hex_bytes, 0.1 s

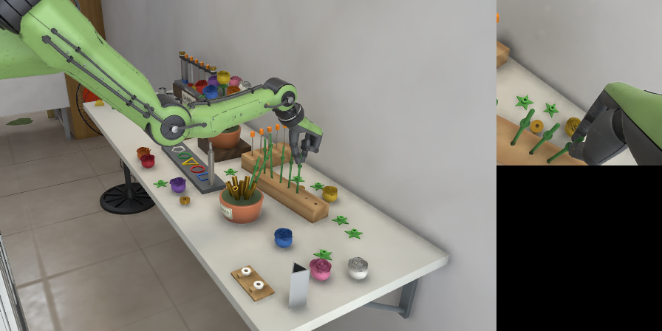R 152 507 1060, -3 100 -2, 84 3 54, 0, tips 15 37 124, 16 53 126, 7 44 66, -10 41 59. Base. Camera 1492, 1 45 89, 100 -2 0

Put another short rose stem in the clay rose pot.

80480277F800800800FFF8008008008008008008008007F180080C7EC800800800
